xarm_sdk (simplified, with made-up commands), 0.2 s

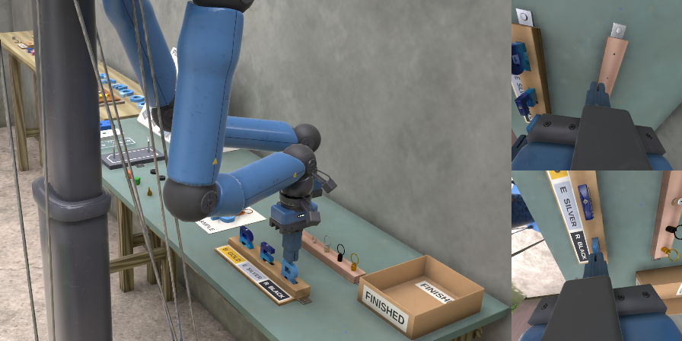R 319 -147 87, 0 0 -100, 100 -1 0, 2. L 461 4 63, 0 0 -100, 100 -2 0, 2. Base. Camera -550 -1223 860, 53 75 -38, 83 -56 5
right.set_servo_cartesian([319.5, -147.4, 86.9, -179.9, -0.2, 89.2])
right.set_gripper_position(19)
left.set_servo_cartesian([460.6, 3.8, 63.3, 179.8, 0.2, 89.0])
left.set_gripper_position(19)
base.move(0.0, 0.0, 0.0)

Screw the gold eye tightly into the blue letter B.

right.set_servo_cartesian([319.2, -147.6, 84.7, -179.8, -0.1, 89.2])
right.set_gripper_position(3)
left.set_servo_cartesian([450.3, 5.9, 91.8, 179.9, 0.1, 89.0])
left.set_gripper_position(0)
